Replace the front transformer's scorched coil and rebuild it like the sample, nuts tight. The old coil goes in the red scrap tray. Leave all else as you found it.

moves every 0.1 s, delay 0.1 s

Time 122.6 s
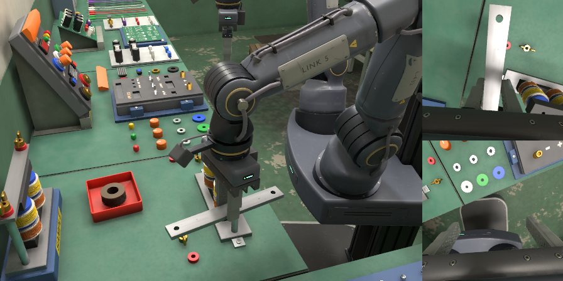C533 R510593504500600500503500600110e575526548 L506611377500600500444500583028e579527394

L499475544500458500500
L499485549500453500500
L500494551500452500500
L500498551500451500500
L500504545501455500500
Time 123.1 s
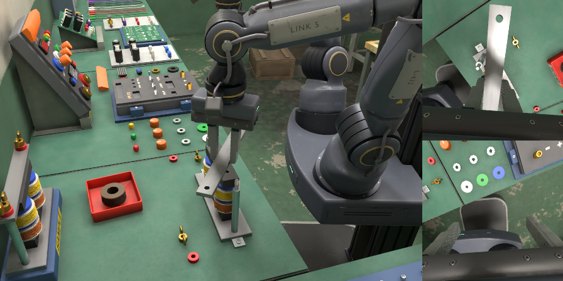C533 R510593505500600500503500600110e575526548 L505604402500600499401500515028e581527395

L500508539501461500500
L500510527501473500500
L501510515500485501500
L501506505500494501500
hold
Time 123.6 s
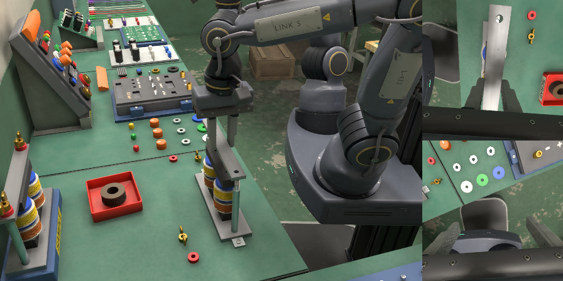C533 R510593505500600500503500600110e575526548 L505608415500600500404500473028e577527395

L501499500
hold
L501500500
L501502500
L500505500
L500507500
L501507501
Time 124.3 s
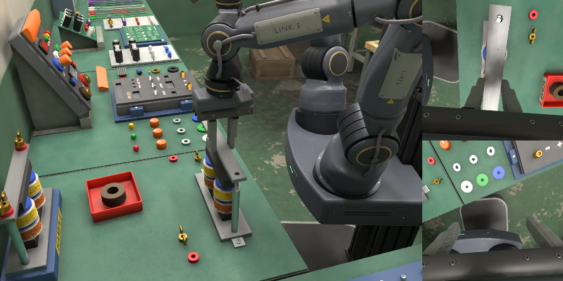C533 R510593505500600500503500600110e575526548 L505610415500600500404500473028e576527395

L501507501
L501507500
L501508500
L501508500
L501507500
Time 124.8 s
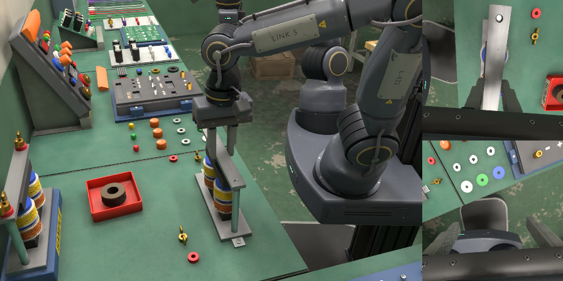C533 R510593505500600500503500600110e575526548 L505615415500600500404500473028e575527395

L501506500
L501503500
hold
hold
L501499500
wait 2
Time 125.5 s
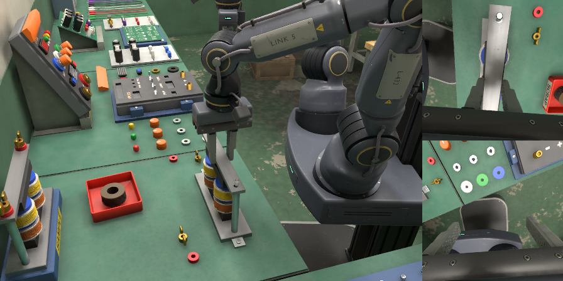C533 R510593505500600500503500600110e575526548 L505617415500600500404500473028e574527395

hold
L501499500500500500517
hold
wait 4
L501498501
L500493502
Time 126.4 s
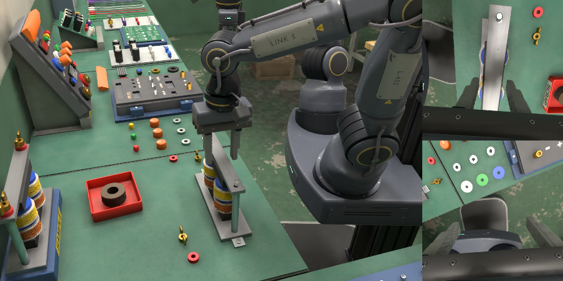C533 R510593505500600500503500600110e575526548 L505617415500600500404500473045e574527395

L497488507
L488485518
L479484531500499500494
L473487540
L471492544500500500500
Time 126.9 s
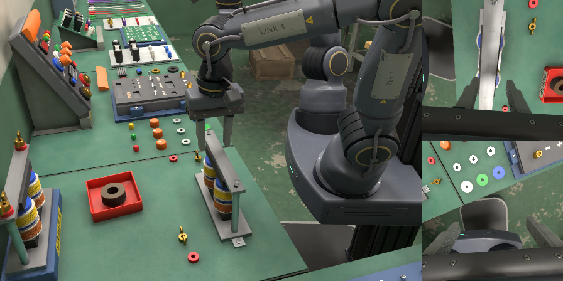C533 R510593504500600500503500600110e575526548 L498610424500600500404500472045e565528397

L470496545
L469501546
L470510545
L473520541
L478533534
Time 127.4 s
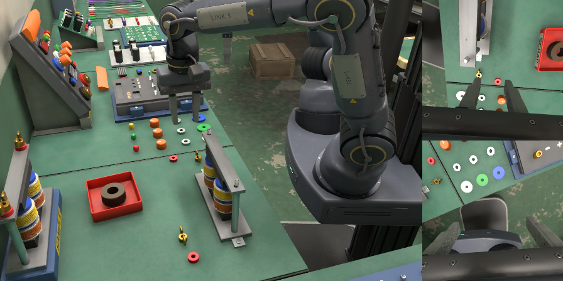C533 R510593505500600500503500600110e575526548 L481611447500600500404500472039e543533408

L483542525
L489548515
L495545508e478515508
L499533503e485511503
L500520501e491507501
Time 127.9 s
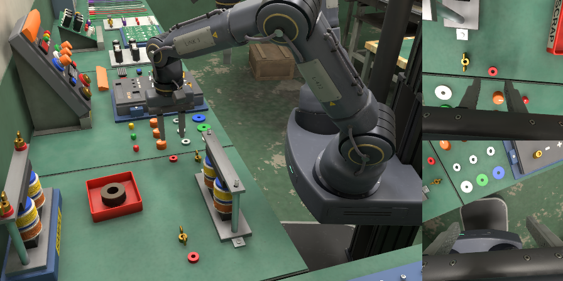C533 R510593505500600500503500600110e575526548 L474634457500600500404500472039e530541415

L501509500
hold
hold
L500504499
L500511500
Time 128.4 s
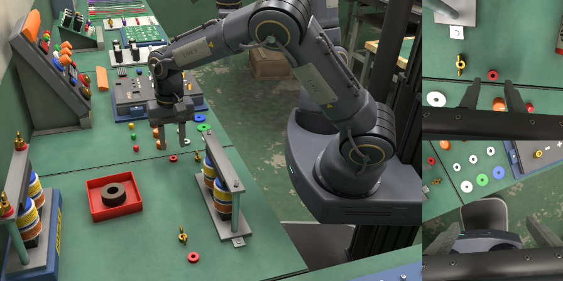C533 R510593505500600500503500600110e575526548 L474637458500600500404500472039e529542415

L501519500
L501522500
L501518499
L500510500
L501504500
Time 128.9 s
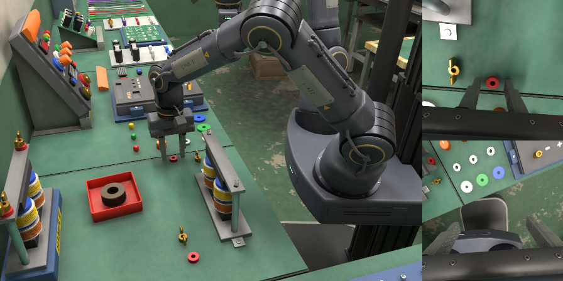C533 R510593505500600500503500600110e575526548 L474647457500600500404500472039e525545417

hold
hold
L501499500500500500462
hold
hold
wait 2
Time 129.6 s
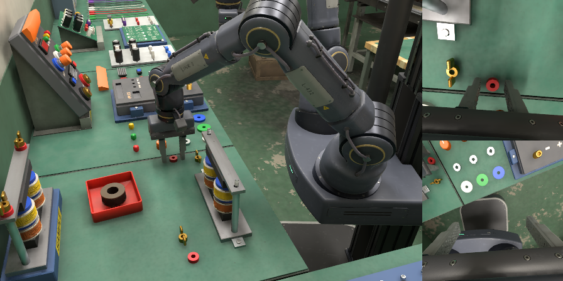C533 R510593505500600500503500600110e575526548 L474648457500600500404500472025e525545417

hold
hold
hold
L501493500
L501484500
L502470498
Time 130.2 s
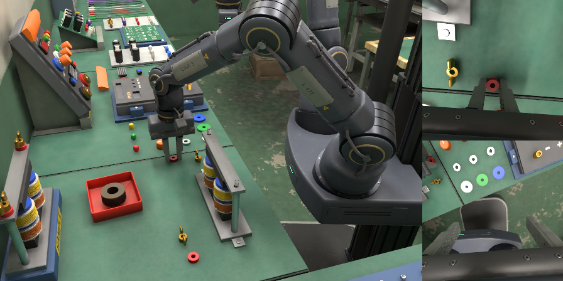C533 R510593505500600500503500600110e575526548 L474646457500600500404500472021e527544416

L505460496
L510453492
L516452487e527483484
L521454482e531483480
L525459479
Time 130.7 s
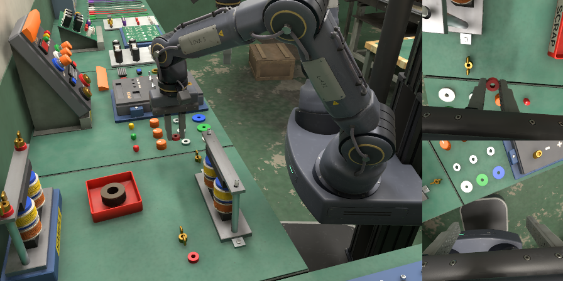C533 R510593505500600500503500600110e575526548 L479624454499600500404499473021e540535409

L530464475
L532469474
L531476475
L527484478
L519496485
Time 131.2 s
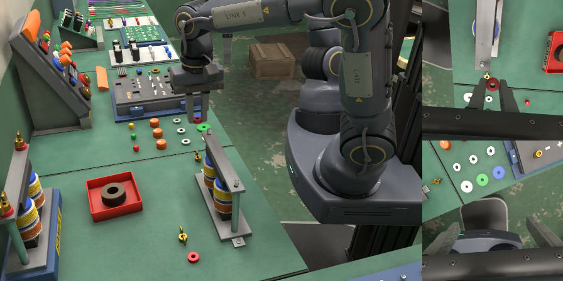C533 R510593505500600500503500600110e575526548 L494608441499600500404500473021e561528401

L509504492
L503505498
hold
L502500500
hold
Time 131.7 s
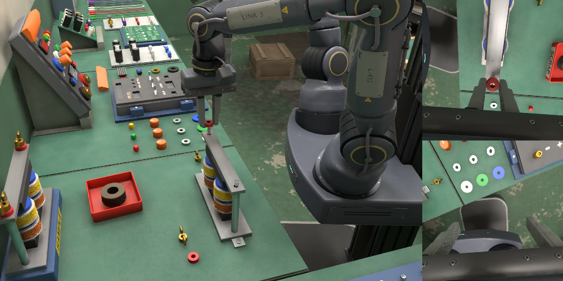C533 R510593505500600500503500600110e575526548 L498609438500600500404500472021e563528400

hold
L500502500
L501505500
L501507500
L501508500
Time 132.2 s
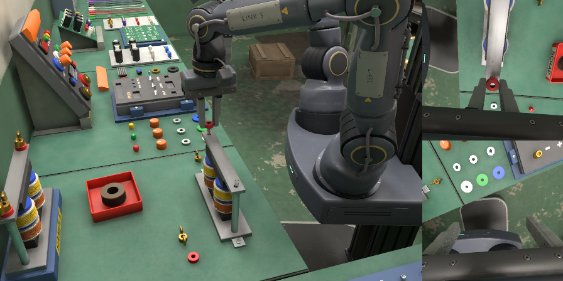C533 R510593505500600500503500600110e575526548 L498610438500600500404500473021e562528400

L501508500
L501507500
L501506500
L501506500
L501504500
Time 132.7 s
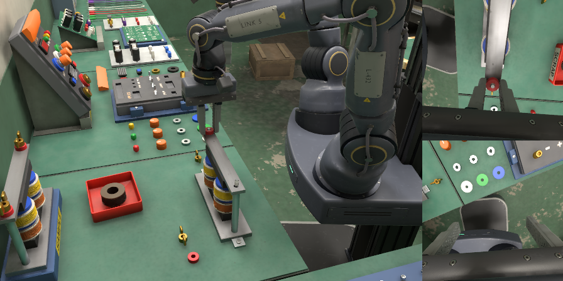C533 R510593505500600500503500600110e575526548 L498614438500600500404500472021e561528400

hold
hold
L501499500
hold
hold
hold
L501500500500500500517
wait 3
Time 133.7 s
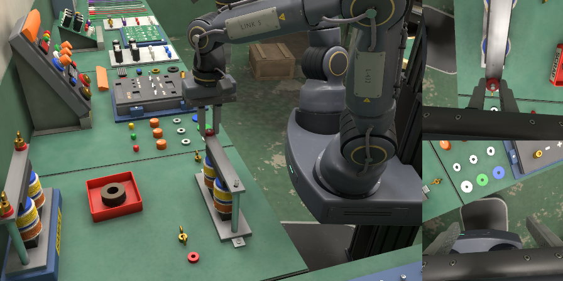C533 R510593505500600500503500600110e575526548 L498615438500600500404500472026e561528400

hold
L501499500
L501497500
L500492501
L499490504
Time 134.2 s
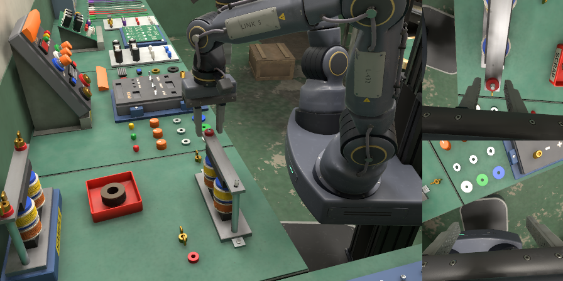C533 R510593505500600500503500600110e575526548 L498613438500600500404500472038e561528400

L497491511
L494499520500500500497
L490510530
L488523534
L489533532
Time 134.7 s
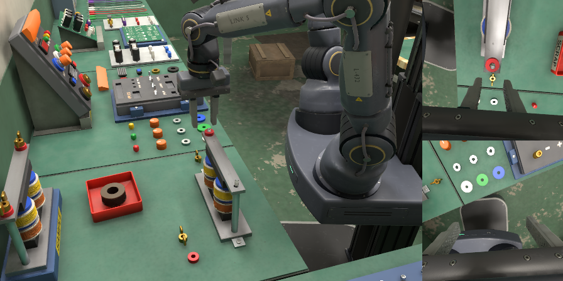C533 R510593505500600500503500600110e575526548 L494616449500600500404500472035e552530405

L492539524
L495542517
L498538509
L500527504
L501516501
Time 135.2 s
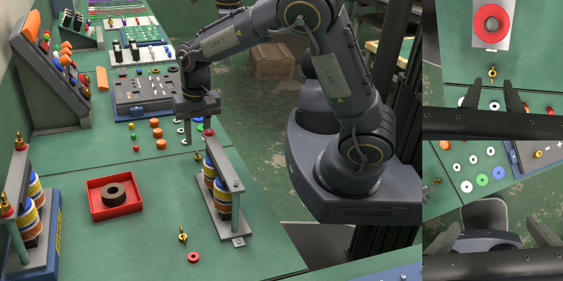C533 R510593505500600500503500600110e575526548 L491636457500600500404500472035e539535413

hold
hold
hold
L500505500
L500512500
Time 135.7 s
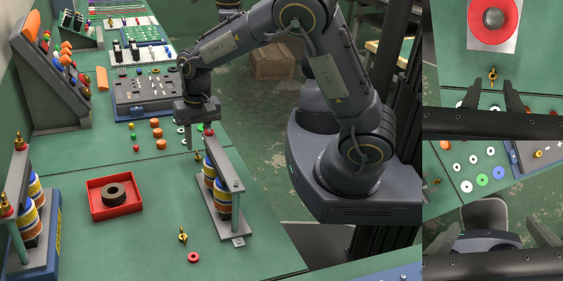C533 R510593505500600500503500600110e575526548 L491638457500600500404500472035e538536413

L501519500
L501521500e488508502
L501518500
L501512499
hold
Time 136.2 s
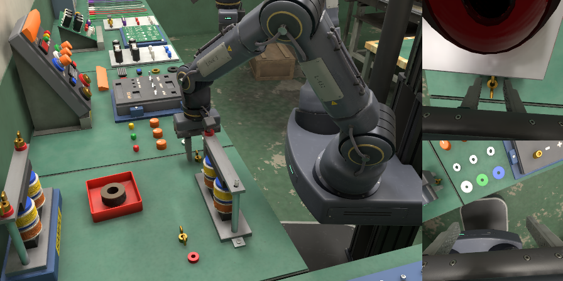C533 R510593505500600500503500600110e575526548 L491647457500600500404500472035e533539415

hold
L501499500
L501499500500501500465
hold
hold
hold
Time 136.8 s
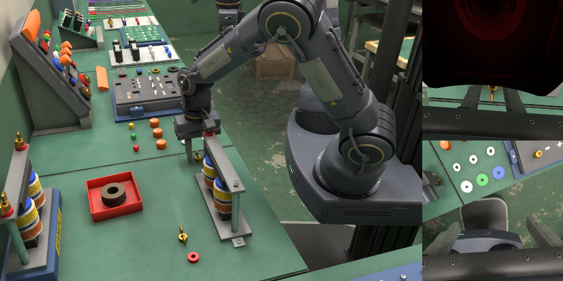C533 R510593505500600500503500600110e575526548 L491648457500600500404500473026e533539414

hold
hold
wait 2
L501494500
L501485500
L501472500
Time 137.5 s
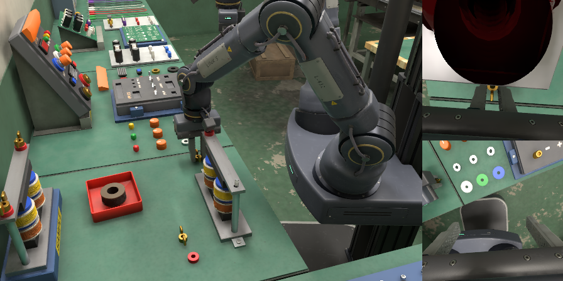C533 R510593505500600500503500600110e575526548 L491645457500600500404500473017e535538414

L501461499
L501454497500502500500
L502450495500504500500
L504449491500507500500
L506452487500510500500
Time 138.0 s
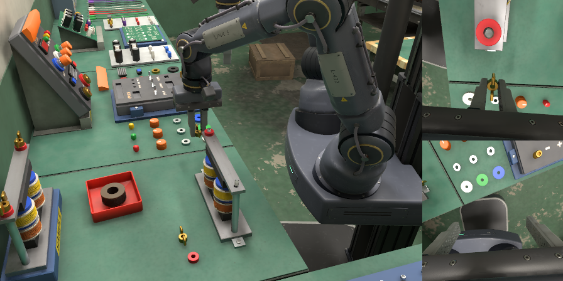C533 R510593505500600500503500600110e575526548 L491622455500600500402500479017e547532409

L508460480500515500500
L510470474499519500500
L512481469499523500500
L513490469500524500500
L510498476500518500500
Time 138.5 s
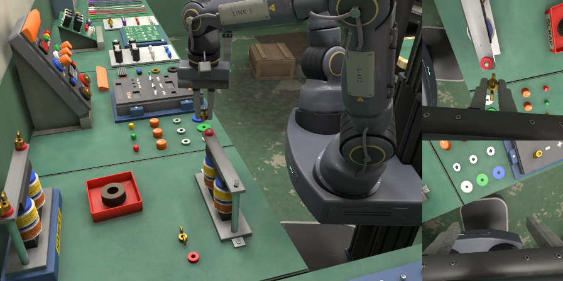C533 R510593505500600500503500600110e575526548 L497608442499600500401499514017e560528400

L506503486500511500500
L503503494
L502501498499502499500
hold
L500499500500500500500
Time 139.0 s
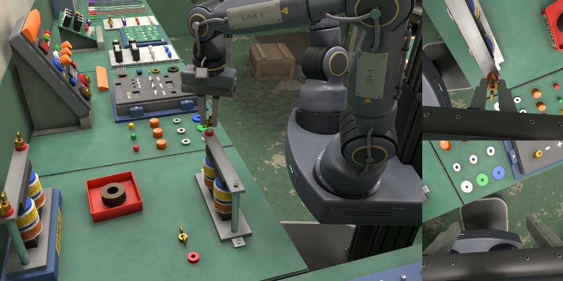C533 R510593505500600500503500600110e575526548 L498609438500600500403500524017e562528399

hold
L501502500
L501504500
L501505500
L501504500
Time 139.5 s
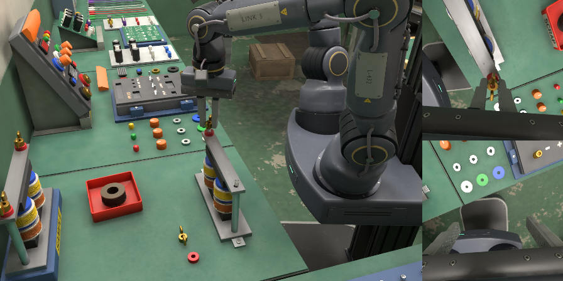C533 R510593505500600500503500600110e575526548 L498610438500600500403500524017e562528399

L501503500
L501502500500503500500
L501501500500521500500
L501501500500540500500
L501501500500548500500e496503494
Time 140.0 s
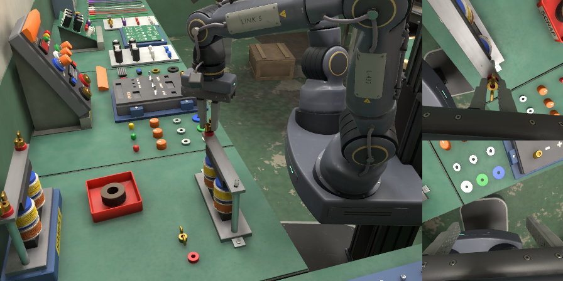C533 R510593505500600500503500600110e575526548 L498611438500600500414500551017e561529399

L501501500500550500500
L501501500500552500500
L501501500500552500500
L501501500500551500500
L501500500500548500500
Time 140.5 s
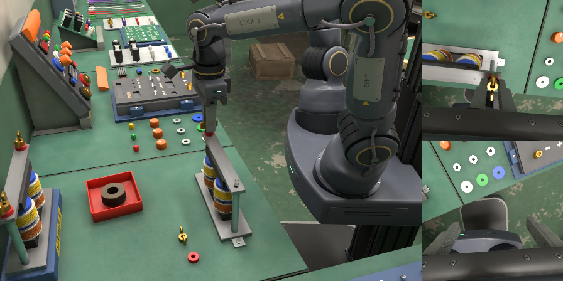C533 R510593505500600500503500600110e575526548 L498611438500600500488500599017e560530396

L501499500500531500500
L501498500
hold
hold
L501497500500500500525
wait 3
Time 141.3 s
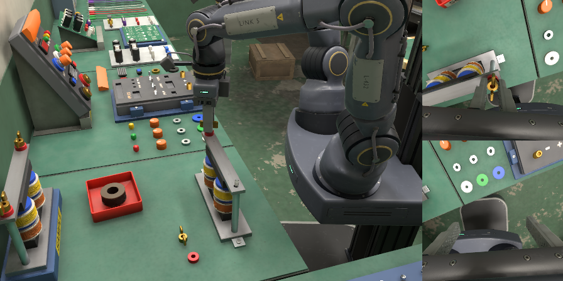C533 R510593505500600500503500600110e575526548 L498611438500600500515500599017e560530396

L501498500
hold
hold
hold
L498500503500499500500
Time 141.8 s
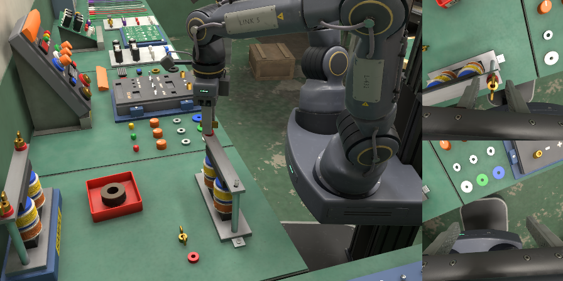C533 R510593505500600500503500600110e575526548 L498611438500600500515500599042e560530396

L494499507500497500500
L489499510500495500500
L487499510500493500500
L489500513500492500500
L494500518500491501500
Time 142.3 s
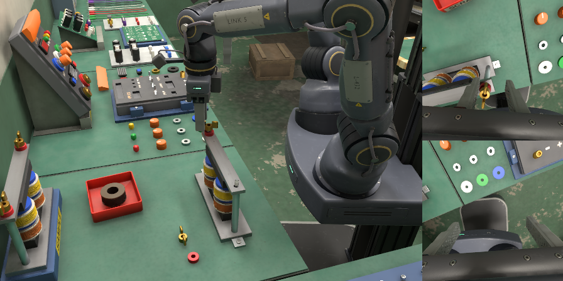C533 R510593505500600500503500600110e575526548 L492611443501600500506500600042e553532398

L502500519500491501500
L511499517501490500500
L518499511501490500500
L521499506500490500500
L521500500500491500500
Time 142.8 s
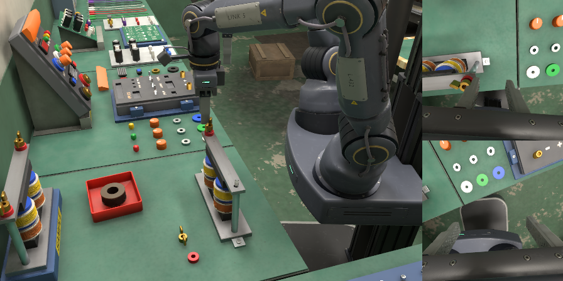C533 R510593505500600500503500600110e575526548 L498611450500600500488500599042e554530400

L518499491500490500500
L512499483500490500500
L505500478500490500500
L496500478500490500500
L486500482500490499500
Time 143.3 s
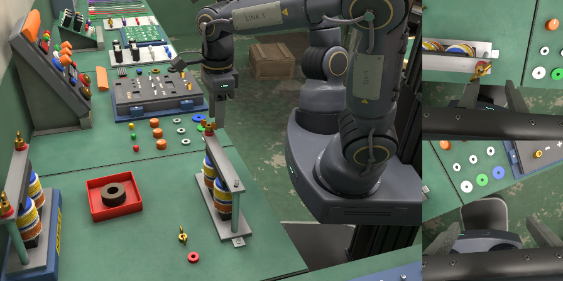C533 R511593505500600500503500600110e575526548 L502611442500600500470500596042e562529398

L479500488500491500500
L476500492499491500500
L477499499500491500500
L481499509500490500500
L487499516500490501500
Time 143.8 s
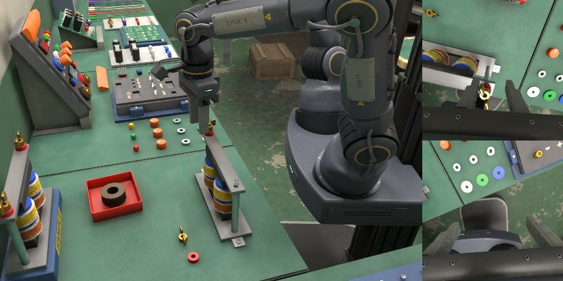C533 R510593504500600500503500600110e575526548 L491611439501600500454500589042e554531399

L494500521500491501500
L503500520500491501500e493502505
L512499517500491501500e501499502
L519499511500490500500
L522499507501490500500
